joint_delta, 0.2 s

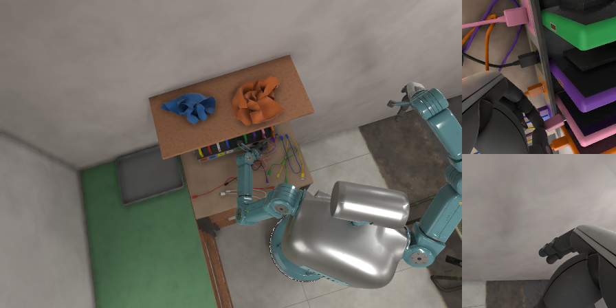R joints 136 6 -80 61 -90 102 -125, 470 -25 655, 0 0 -100, 100 0 0, 96, tips 15 -12 123, 21 106 124, 4 106 125. L joints -20 24 29 100 72 -55 125, 395 430 93, 93 -36 -2, 3 2 100, 0, tips 16 -37 105, 19 -52 108, 7 -44 69. Torso joints 407. Base. Camera -202 248 1653, 27 21 -94, 39 -92 -9

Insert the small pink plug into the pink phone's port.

R499493498489498499496500 L520517498484496494515500t503494497i502507496m500500499 B500500500
